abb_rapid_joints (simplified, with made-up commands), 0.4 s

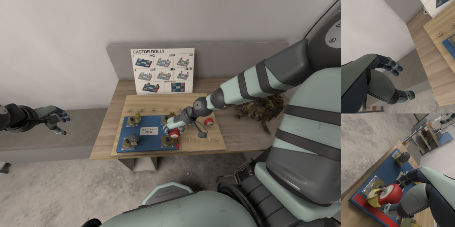R joints 152 16 9 134 -18 -10 -73, 370 -88 120, 2 0 -100, 24 97 0, 42, tips 13 10 105, 19 65 105, 4 64 105, -8 36 47. L joints 168 59 44 130 76 -7 -18, 417 302 251, 0 0 -100, -98 -18 0, 45, tips 12 -10 105, 19 -68 105, 5 -68 106, -8 -34 55. Torso joints 618. Base. Camera 126 -16 594, 60 -14 -79, -22 -97 0
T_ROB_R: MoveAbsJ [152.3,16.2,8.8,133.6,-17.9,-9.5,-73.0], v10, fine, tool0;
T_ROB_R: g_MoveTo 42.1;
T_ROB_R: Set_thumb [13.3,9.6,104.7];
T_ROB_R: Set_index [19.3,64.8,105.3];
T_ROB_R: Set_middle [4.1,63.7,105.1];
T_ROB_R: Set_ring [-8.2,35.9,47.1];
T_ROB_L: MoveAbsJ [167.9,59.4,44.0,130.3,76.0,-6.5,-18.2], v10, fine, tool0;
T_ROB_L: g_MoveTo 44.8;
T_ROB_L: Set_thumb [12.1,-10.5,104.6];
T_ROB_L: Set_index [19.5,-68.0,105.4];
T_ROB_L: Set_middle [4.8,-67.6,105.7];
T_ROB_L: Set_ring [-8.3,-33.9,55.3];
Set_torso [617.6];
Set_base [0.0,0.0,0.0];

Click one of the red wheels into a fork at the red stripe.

T_ROB_R: MoveAbsJ [146.7,15.8,8.5,133.3,-18.5,-5.2,-76.1], v80, fine, tool0;
T_ROB_R: g_MoveTo 27.4;
T_ROB_R: Set_thumb [16.2,41.5,96.6];
T_ROB_R: Set_index [17.6,47.6,101.4];
T_ROB_R: Set_middle [5.3,49.8,101.1];
T_ROB_R: Set_ring [-8.2,35.5,47.1];
T_ROB_L: g_MoveTo 45.0;
T_ROB_L: Set_thumb [12.2,-9.8,104.5];
T_ROB_L: Set_index [19.5,-67.9,105.4];
T_ROB_L: Set_middle [4.7,-68.4,105.7];
T_ROB_L: Set_ring [-8.3,-34.1,54.9];
Set_base [0.0,0.1,0.0];
